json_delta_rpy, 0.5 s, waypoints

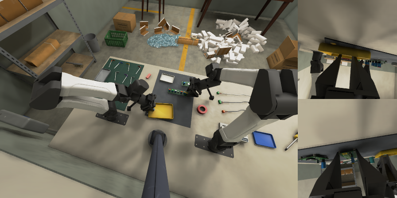R 348 -128 835, -5 70 -71, -100 -7 0, 39. L 169 74 839, 14 -75 -64, 98 18 0, 24. Camera -97 19 1448, 47 14 -87, 28 -96 0

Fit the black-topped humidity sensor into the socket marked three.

{"right": {"position": {"x": -0.1, "y": 0.2, "z": 0.1}, "rotation": {"roll": 0.0, "pitch": -0.5, "yaw": -0.1}, "grip": 0.39}, "left": {"position": {"x": 0.0, "y": 0.0, "z": 2.0}, "rotation": {"roll": 2.0, "pitch": -1.6, "yaw": -1.0}, "grip": 0.01}}
